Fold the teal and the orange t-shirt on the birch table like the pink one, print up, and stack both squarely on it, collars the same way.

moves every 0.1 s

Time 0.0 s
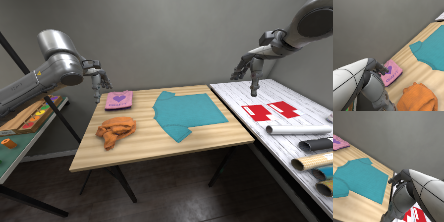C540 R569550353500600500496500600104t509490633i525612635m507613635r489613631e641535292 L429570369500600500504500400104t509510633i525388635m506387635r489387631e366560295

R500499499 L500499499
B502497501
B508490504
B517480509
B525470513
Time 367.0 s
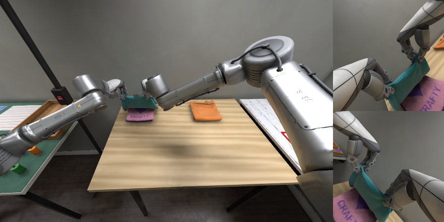C540 R471591398487594533465465587002t516538636i522555636m507557636r488552631e568525336 L440591397510594534473535410001t517461635i523444636m508443636r489448632e371581293

R501476513497500499500t503529489e491480496 L500476513497500501500t503475490
R501476515498500499500t503529489e492483496 L500476515498500501500t503475490
R501476519498500499500t503529489e490484496 L501476519498500501500t503475490
R501476521498500499500t503529489 L500475521498500501500t503475490
R501474520498500499500t503529489 L501474520498500501500t503475490
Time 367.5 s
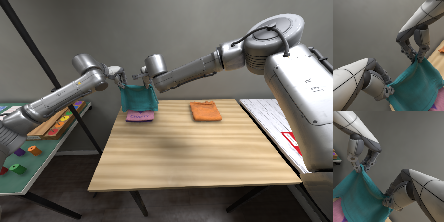C540 R470580407488595528465469588002t516538636i522555636m507557636r488552631e564515333 L439580406509595529473531409001t517461635i523444636m508443636r489448632e375570302

R502472518498501499500t503529489 L502473518498500501500t503475490
R504471511t503529489 L503472511498499501500t503475490
R506470504499500499500t503529489 L504469504t503475490
R512467496t503529489e503479491 L510466496500500501500t503475490
R517466491t503529489e511477489 L517466490t503475490
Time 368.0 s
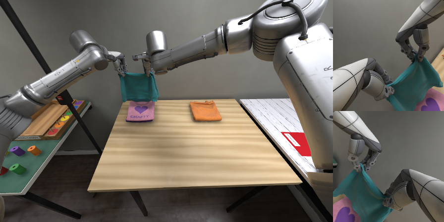C540 R474563411490596526465473589002t516538636i522555636m507557636r488552631e562505329 L443563410508596526473527408001t517461635i523444636m508443636r489448632e381559309

R521472487t503529489e517482490 L521473487t503475490
R522482486t503529489e520488491 L521482486t503475490
R521492485t503529489e520493493 L521491485t503475490
R520498484t503529489e521496494 L519498484t503475490
R520500482t503529489e521497494 L519500482t503475490
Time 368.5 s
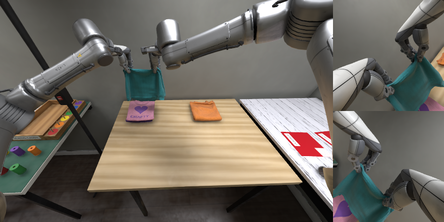C540 R484556404490596526465472589002t516538636i522555636m507557636r488552631e574497324 L453557403508596526473528408001t517461635i523444636m508443636r489448632e383555312

R520500480t503529489e521497494 L519500481t503475490
R520501479t503529489e521498493 L519500479t503475490
R519501479t503529489e521499493 L519501478t503475490
R518501478t503529489e520499492 L518502478t503475490
R518501478t503529489e519498492 L517501478t503475490e503500502
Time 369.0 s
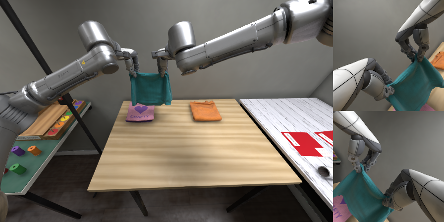C540 R493557394490596526465472589002t516538636i522555636m507557636r488552631e587495319 L462557393508596527473528408001t517461635i523444636m508443636r489448632e384556313

R517502478t503529489e518499492 L517502478t503475490e503500502
R516502478t503529489e518500492 L516502478t503475490
R516503478t503529489e517500492 L515503478t503475490
R515503479t503529489e516500492 L515503478t503475490
R514503479t503529489e514501493 L514503478t503475490
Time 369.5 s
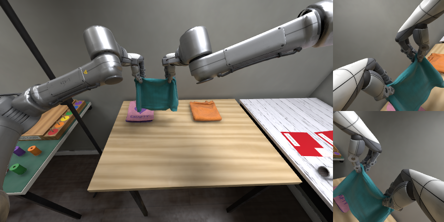C540 R502559382490596526465472589002t516538636i522555636m507557636r488552631e597495314 L472559381508596527473528408001t517461635i523444636m508443636r489448632e386557315

R514503479t503529489e515501492 L513503479t503475490
R513503480t503529489e514502493 L513503480t503475490
R513504481t503529489e514502493 L513504480t503475490
R513505481t503529489e513502493 L512504480t503475490
R512504481t503529489e512502493 L511503481t503475490
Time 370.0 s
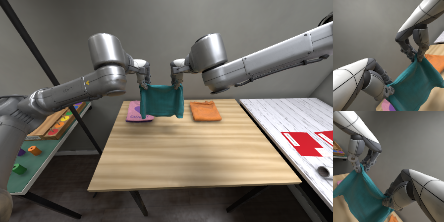C540 R509561372490596526465472589002t516538636i522555636m507557636r488552631e606496310 L478561370508596527473528408001t517461635i523444636m508443636r489448632e388558316

R507502488t503529489 L506501488t503475490
Rt503529489 Lt503475490
Rt503529489 L499500499t503475490
Rt503529489 Lt503475490
Rt503529489 Lt503475490
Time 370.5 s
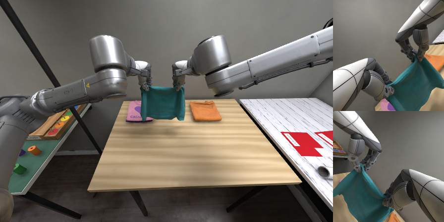C540 R511562370490596526465472589002t516538636i522555636m507557636r488552631e608496308 L480562368508596526473528408001t517461635i523444636m508443636r489448632e389558317

Rt503529489 Lt503475490
Rt503529489 L500499499t503475490
Rt503529489 Lt503475490
R500499499t503529489 Lt503475490
Rt503529489 Lt503475490
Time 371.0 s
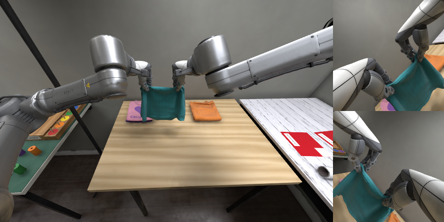C540 R511562370490596526465473589002t516538636i522555636m507557636r488552631e608496308 L480562369508596526473528408001t517461635i523444636m508443636r489448632e389558317

Rt503529489 Lt503475490
Rt503529489 Lt503475490
Rt503529489 Lt503475490
Rt503529489 Lt503475490
Rt503529489 Lt503475490
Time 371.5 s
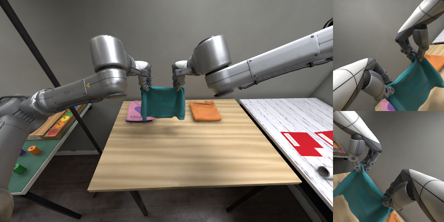C540 R511562370490596526465472589002t516538636i522555636m507557636r488552631e608496308 L480562369508596526473528408001t517461635i523444636m508443636r489448632e389558317

Rt503529489 Lt503475490
Rt503529489 Lt503475490
Rt503529489 Lt503475490
Rt503529489 Lt503475490
Rt503529489 Lt503475490
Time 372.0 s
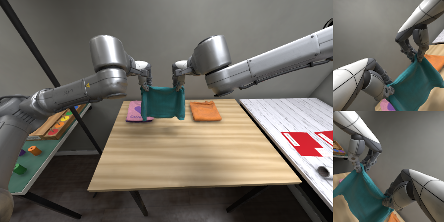C540 R511562370490596526465472589002t516538636i522555636m507557636r488552631e608496308 L480562369508596526473527408001t517461635i523444636m508443636r489448632e389558317

Rt503529489 Lt503475490
Rt503529489 Lt503475490
Rt503529489 Lt503475490
Rt503529489 Lt503475490
Rt503529489 Lt503475490
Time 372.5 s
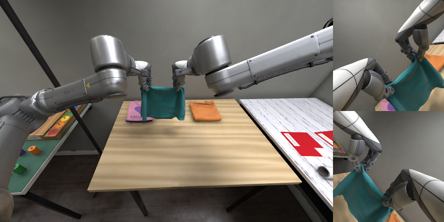C540 R511562370490596526465472589002t516538636i522555636m507557636r488552631e608496308 L480562369508596526473527408001t517461635i523444636m508443636r489448632e389558317

Rt503529489 Lt503475490
Rt503529489 Lt503475490
Rt503529489 Lt503475490
Rt503529489 Lt503475490
Rt503529489 Lt503475490 B493498500
